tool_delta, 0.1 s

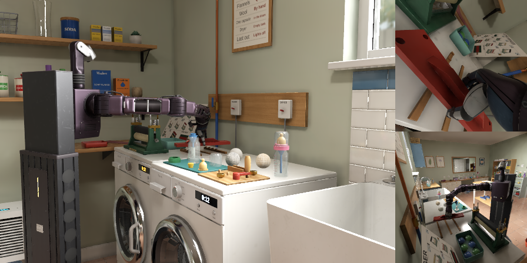R 25 245 1965, 24 97 8, -32 1 95, 52, tips 14 7 105, 19 72 105, 4 72 105, -10 72 102, -23 66 92. Base. Camera 1157, 0 9 100, 100 0 0

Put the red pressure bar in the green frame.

R501502497500500500486t504552479i499469493m501483497r500492499l500500500 B520544453
